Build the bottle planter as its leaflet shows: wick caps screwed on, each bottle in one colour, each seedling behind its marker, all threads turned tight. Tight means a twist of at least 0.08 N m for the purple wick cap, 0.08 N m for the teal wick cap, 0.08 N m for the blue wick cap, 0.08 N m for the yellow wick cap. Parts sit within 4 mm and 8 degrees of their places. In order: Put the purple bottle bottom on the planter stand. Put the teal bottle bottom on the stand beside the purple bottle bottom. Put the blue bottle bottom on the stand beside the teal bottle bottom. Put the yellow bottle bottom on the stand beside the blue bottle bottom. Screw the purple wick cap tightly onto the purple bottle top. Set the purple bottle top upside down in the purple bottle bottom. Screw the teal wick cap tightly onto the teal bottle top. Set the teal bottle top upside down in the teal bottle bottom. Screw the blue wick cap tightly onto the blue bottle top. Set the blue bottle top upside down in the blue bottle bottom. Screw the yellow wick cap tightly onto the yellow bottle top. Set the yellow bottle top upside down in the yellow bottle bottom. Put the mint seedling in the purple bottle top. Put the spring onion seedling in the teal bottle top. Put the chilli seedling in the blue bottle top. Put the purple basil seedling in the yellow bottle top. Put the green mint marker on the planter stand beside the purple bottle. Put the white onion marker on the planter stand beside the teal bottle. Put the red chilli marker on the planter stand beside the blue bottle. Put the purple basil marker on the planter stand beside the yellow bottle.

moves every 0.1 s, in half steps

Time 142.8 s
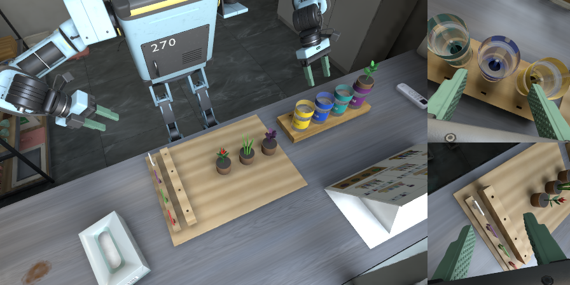C554 R414639371552582523583445509056e328622401 L587659428531584456418501443070e589605526

L407506449495502498500e523486412
L407508449495502498500e518480399
L406506447495502498500
L405506450495502498500
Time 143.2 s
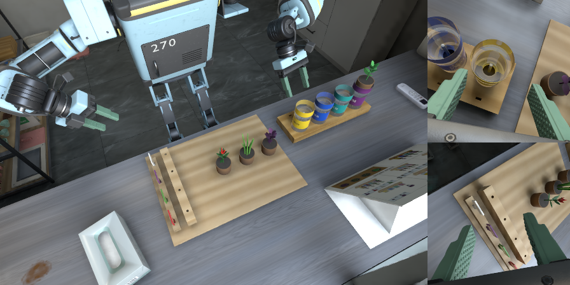C554 R414639371552582523583445509056e328622401 L564661415532582452417500444070e593602504

L406508451494502496500
L404508452493504495500
L404508452493504495500
L404510452491504496500e460504372
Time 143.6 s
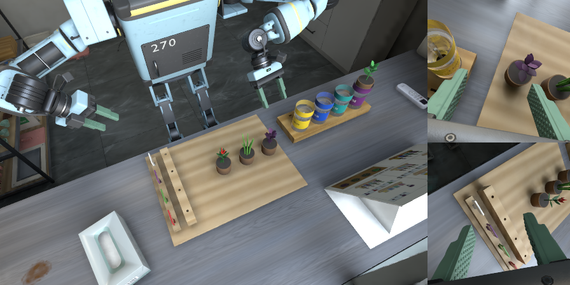C554 R414639371552582523583445509056e328622401 L542662404534577447416500446070e589602476

L406510451491506496500
L406512451490506494500
L409516450487506493500
L418522445487506493500
